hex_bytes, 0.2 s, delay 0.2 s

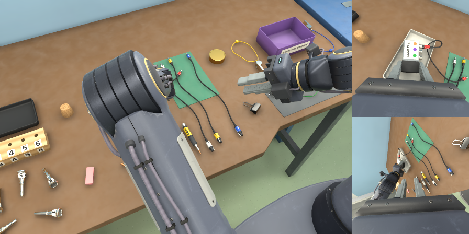R 179 563 484, -74 60 31, 58 80 -17, 21. L -127 713 583, -43 74 51, 73 -5 68, 45. Camera 761, 1 82 57, 100 -2 0

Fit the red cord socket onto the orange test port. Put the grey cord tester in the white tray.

7FE8027FC800800800CFB7A48038628047F8801AE2
